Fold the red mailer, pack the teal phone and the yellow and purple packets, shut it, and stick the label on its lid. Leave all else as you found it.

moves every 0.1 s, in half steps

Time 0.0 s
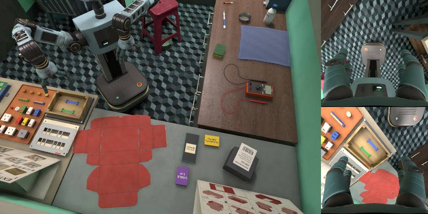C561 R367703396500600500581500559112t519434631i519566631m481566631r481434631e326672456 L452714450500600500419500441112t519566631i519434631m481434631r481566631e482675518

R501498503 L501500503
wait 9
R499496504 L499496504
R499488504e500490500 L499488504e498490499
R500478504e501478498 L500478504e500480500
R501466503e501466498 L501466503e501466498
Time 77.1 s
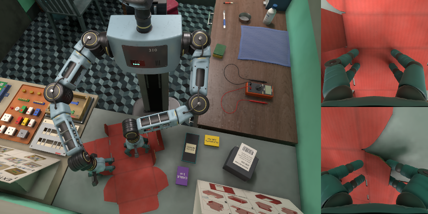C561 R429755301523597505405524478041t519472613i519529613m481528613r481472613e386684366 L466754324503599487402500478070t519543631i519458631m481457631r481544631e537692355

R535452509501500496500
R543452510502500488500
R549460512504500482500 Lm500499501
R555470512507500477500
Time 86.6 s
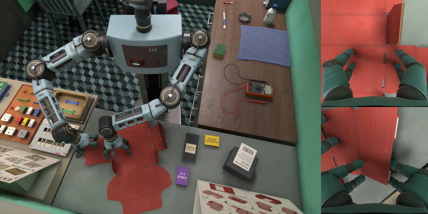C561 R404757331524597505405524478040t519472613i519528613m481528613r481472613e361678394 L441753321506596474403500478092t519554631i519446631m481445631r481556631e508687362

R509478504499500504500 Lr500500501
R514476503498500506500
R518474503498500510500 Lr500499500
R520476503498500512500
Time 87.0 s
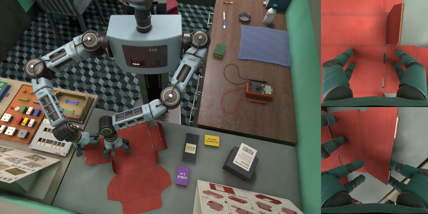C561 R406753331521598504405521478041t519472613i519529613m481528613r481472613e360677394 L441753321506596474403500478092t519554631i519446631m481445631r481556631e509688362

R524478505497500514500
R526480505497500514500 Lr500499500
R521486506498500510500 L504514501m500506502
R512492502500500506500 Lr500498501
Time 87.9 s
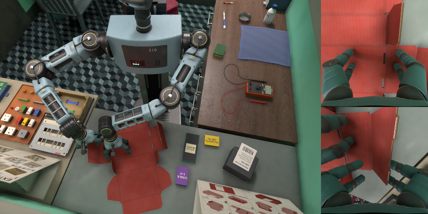C561 R409749332512599503403513478041t519472613i519529613m481529613r481472613e361677392 L441753321506596474403500478092t519554631i519446631m481445631r481556631e508687362

R521488506501500496500 Lm500507501
R531482508502500490500 Lr500496501
R538480508504500484500
R538484508505500481500i500499499
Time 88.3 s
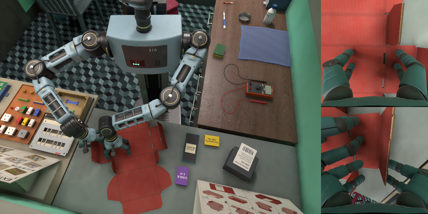C561 R414747333519598504404519478041t519472613i519529613m481529613r481472613e361677392 L441753321506596474403500478092t519554631i519446631m481445631r481556631e508687362

R538488508505500481500 Lm500508502r500495502
R535492509504500482500
R533496508503500486500 Lr500494502
R530500505502500490500 L504512501497500507500
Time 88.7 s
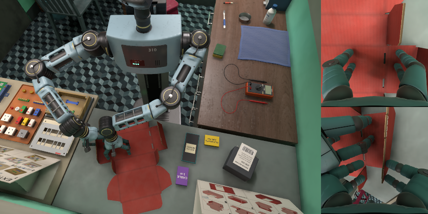C561 R419745335529596506407530479039t519473612i519528613m481529613r481472613e361677393 L442753321506597475403500478092t519554631i519446631m481446631r481557631e509688362

R526502504503500493500t500498501 L506506502499500521500
R523502502504500495500t500497501 L508502501498500533500r500494501
R521506501503500497500 L510498502502500541500r500500499e591530479
R518506503 L513498500504502546500r500503499e596538485
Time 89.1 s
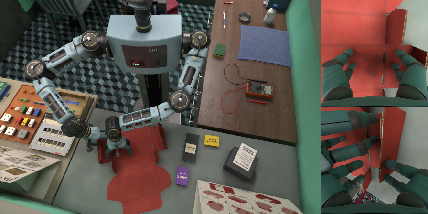C561 R423745335533594507408534479040t519471613i519528612m481528613r481472613e361678393 L442751321490597477404485478092t519554631i519446631m481446631r481551632e518689358

R520508503501500498500 L513498500503502550500
R519508505 L512498502501502549500
R521510506t500500499i500501501 L512498502496502544500
R518510504t500501500 L507502503496500535500
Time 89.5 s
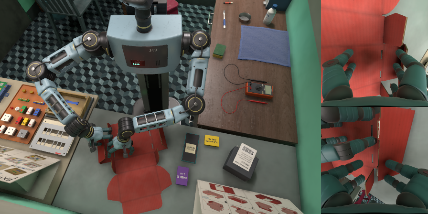C561 R426747336533594507408534479040t519471613i519528612m481529613r481472613e362678391 L444749321470593479408466479092t519554631i519446631m481446631r481554631e533694357

hold
R494494500499500502500 Lm500506502
R472478496499500508500
R450464490498500512500t500499500
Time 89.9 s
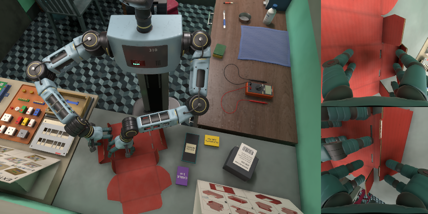C561 R424745336531595507408532479041t519472613i519529613m481529613r481472613e362678392 L444748321464591479411459479092t519554631i519446631m481446631r481554631e537695357

R435462486497500514500
R425460483498500512500
R419460482498500512500
R429444484497500514500 Lm500506502
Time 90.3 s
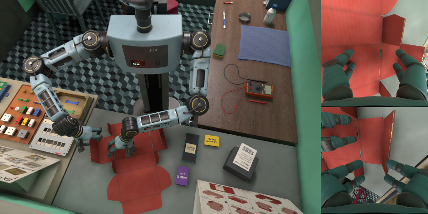C561 R411738333524597505406525478041t519471613i519529613m481528613r481472613e360675395 L444748321464591479411459480092t519554631i519446631m481446631r481554631e537695357

R452422491496500516500
R476422495497500514500
R492446499498500510500
hold
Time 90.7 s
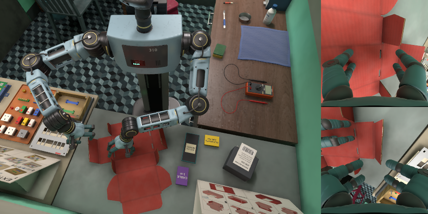C561 R407727332517598503404518478041t519471613i519529613m481528613r481472613e359671396 L444748321464591479411459480092t519554631i519446631m481446631r481554631e537695357

L497514501497498507500
hold
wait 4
R497502501
hold
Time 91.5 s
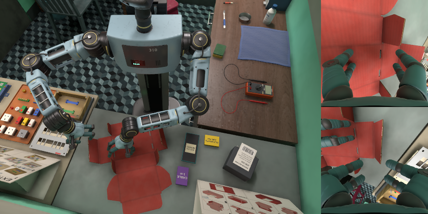C561 R407727332517599503404517478041t519471613i519529613m481528613r481472613e359671396 L444748321463591479411459479092t519554631i519446631m481446631r481554631e537695357

hold
Lm500505503
hold
L497514501
R505500504 L497510501t500494500i500506500m500508501r500495500
R528502521494502504500 L497490501t500489500i500511500m500510500r500489500
